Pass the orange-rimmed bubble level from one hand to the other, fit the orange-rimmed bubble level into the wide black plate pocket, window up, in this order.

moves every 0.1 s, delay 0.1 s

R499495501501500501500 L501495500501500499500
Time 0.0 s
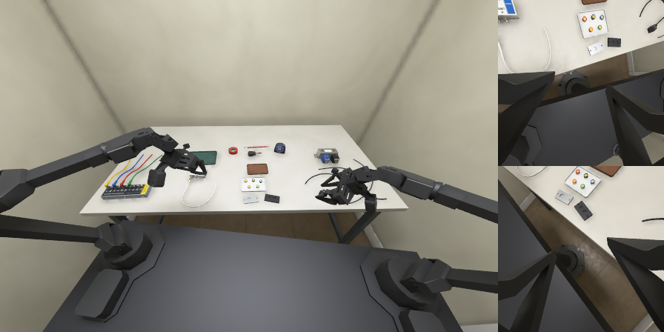C544 R569624346453581536557497582066 L459608356544587523582471451066

R496495505498500501500 L507496504503499500500
R491494512494500502500 L516497511507497501500
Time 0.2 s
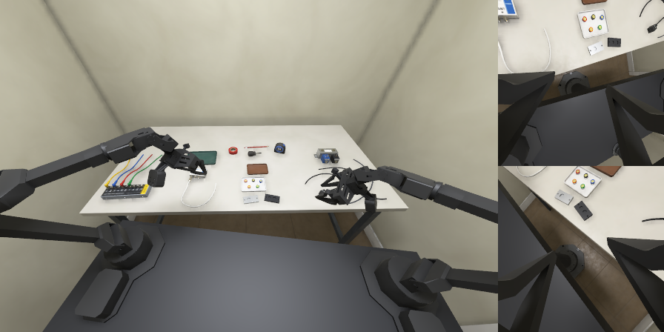C544 R569624346453581536557497582066 L459608356544587524582471451066

R483494521488500502500 L530501521512494503500
R476496528483500503500 L542507530516492504500
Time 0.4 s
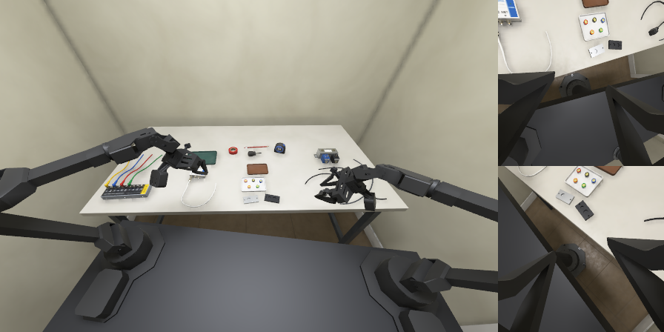C544 R568624347453582533557500582066 L461609358542586527584474453066

R472497532479499504500 L549515536519492505500
R471498535477498506500 L553523538520493505500
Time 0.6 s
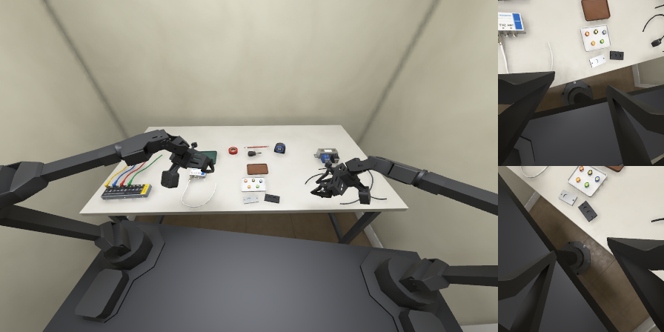C544 R565624351452584525557508582066 L467611362538585536587480456066

R471498536477498507500 L553531537520495505500
R472497537477498508462 L552538535519497504466
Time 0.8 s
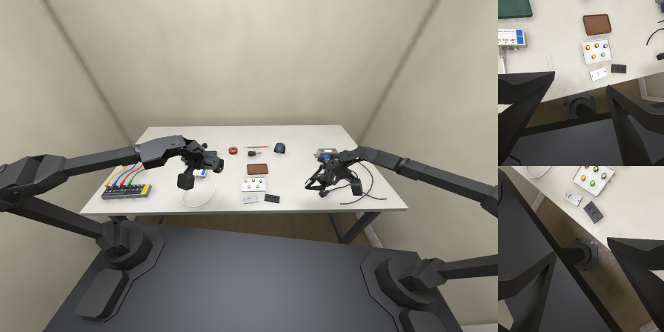C544 R560625356450585513555520581066 L474615368533583546590487459066

R473498536477498508500 L550543533518499503500
R476499536477497508500 L548546532516500501500
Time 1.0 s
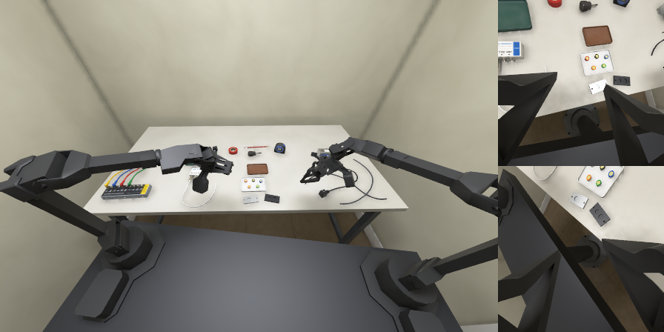C544 R555625362446584499553535577029 L483624375529578556592495461033

R478500536477497508500 L546550531514502500500
R480501536477496509500 L544553530513503499500
